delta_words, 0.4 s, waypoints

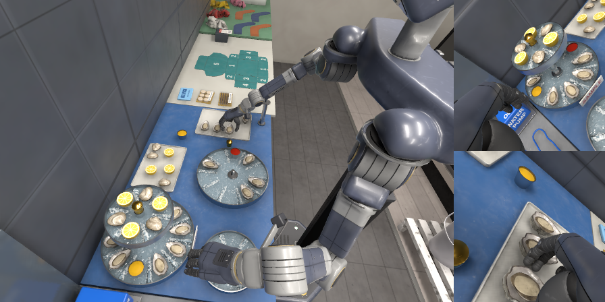R 72 880 992, 0 100 0, -99 0 16, 56, tips 15 12 124, 24 82 125, 6 82 126, -10 40 66, -22 39 59. L 18 606 187, 0 100 0, 90 0 -43, 96, tips 15 12 123, 21 -106 124, 4 -106 125, -13 -107 122, -28 -104 102. Base. Camera 910, 5 73 68, 100 -6 0

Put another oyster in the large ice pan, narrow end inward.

R down 5 tipaway 0 close 15t500506500i500491500m500490500r500500500l500501500 L right 0 B500500500
